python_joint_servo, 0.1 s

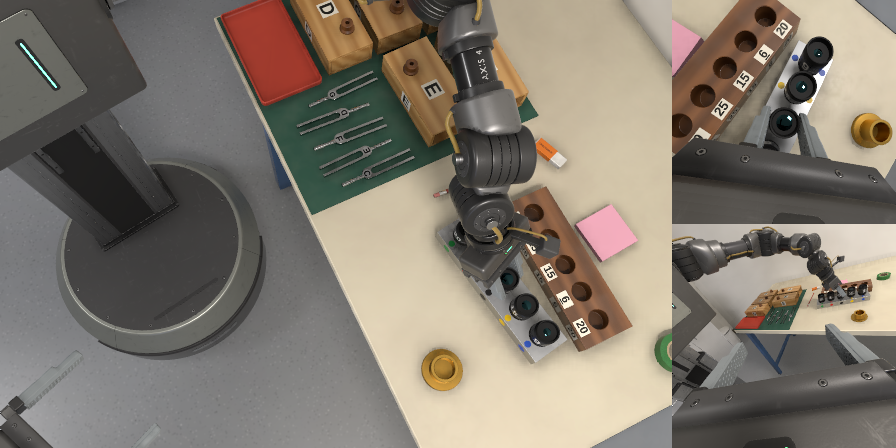R joints 66 36 -54 99 -59 37 -118, 488 -55 299, -28 92 -28, 96 26 -12, 110. L joints 76 57 -93 85 -50 -25 -56, 629 485 57, 48 12 -87, 24 -97 0, 37. Torso joints 746. Camera 658 132 1014, -26 18 -95, 57 82 0
right.servo_j([1.152, 0.629, -0.937, 1.725, -1.035, 0.643, -2.056])
right.gripper.move(0.110)
left.servo_j([1.326, 1.000, -1.626, 1.483, -0.869, -0.431, -0.975])
left.gripper.move(0.037)
torso.move(0.746)

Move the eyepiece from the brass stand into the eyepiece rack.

right.servo_j([1.153, 0.628, -0.937, 1.723, -1.035, 0.643, -2.057])
left.servo_j([1.317, 0.998, -1.628, 1.476, -0.857, -0.431, -0.982])
left.gripper.move(0.027)
